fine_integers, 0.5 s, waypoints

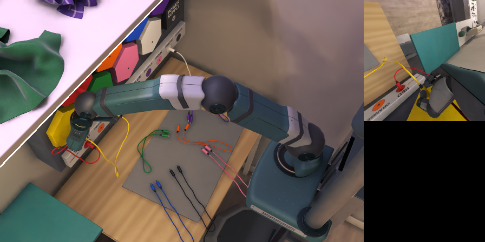R 698 293 435, 47 -42 -77, -2 87 -49, 1, tips 17 35 106, 19 57 108, 7 45 62. Base. Camera 95 681 1493, 27 -48 -83, -86 -51 1
69758,29309,43539,-1918,25803,-6665,80,1691,3524,10606,1906,5699,10814,655,4509,6183,0,0,0

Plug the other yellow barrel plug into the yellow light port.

70232,29318,43594,-1646,25852,-6572,0,1842,4514,10158,2048,4731,10271,653,4543,6154,8,1,-1
